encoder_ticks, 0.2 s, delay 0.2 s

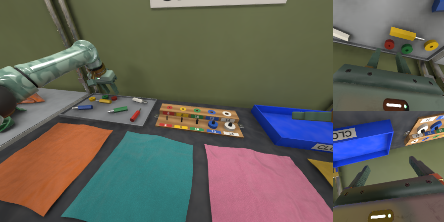R joints 136 73 -94 119 -116 59 -162, 645 -274 130, 74 34 -58, -37 93 8, 110. L joints 127 60 -90 68 116 -100 49, 700 494 53, 34 6 -94, -16 99 0, 43. Torso joints 76. Base. Head 20 36. Camera 286 30 317, 76 28 -58, 34 -94 0
3591,2884,979,3407,727,2724,208,110,3489,2729,1028,2826,3371,911,2600,43,76,0,0,2048,2277,2454

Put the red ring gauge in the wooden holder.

3591,2884,979,3408,727,2724,208,110,3463,2737,1029,2840,3352,943,2594,43,76,0,0,2048,2276,2454
